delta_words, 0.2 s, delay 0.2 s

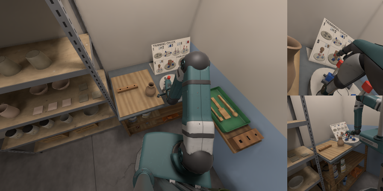R 179 743 574, -12 81 57, 19 -55 82, 72, tips 15 -12 123, 16 106 124, 6 44 74. Camera 869, 0 85 53, 100 0 0

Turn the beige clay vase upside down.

R left 8 down 7 near 15 tipaway 4 cw 5 tipleft 16 open 1t500500500i500500500m499500500
